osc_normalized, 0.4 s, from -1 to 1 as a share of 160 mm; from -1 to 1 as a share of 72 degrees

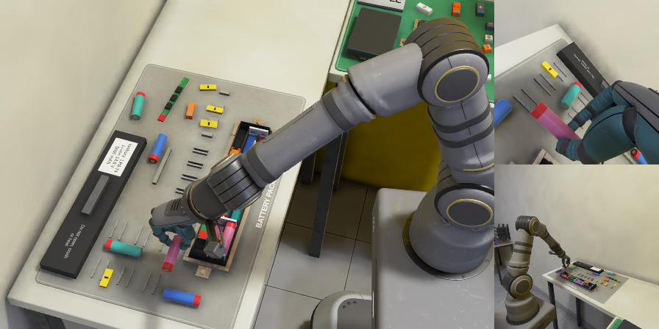R 503 84 54, -4 -1 -100, 98 -18 -4, 5, tips 13 26 104, 13 50 106, 6 37 53. Base. Camera 339 671 1049, 5 -60 -80, -99 -11 1

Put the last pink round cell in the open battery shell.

[-0.240, -0.241, -0.061, -0.019, 0.035, 0.002, 1.00, 0.000, 0.000, 0.000, 0.000, 0.000, 0.000, 0.000, 0.000, 0.000, 0.000, 0.000, 0.000]
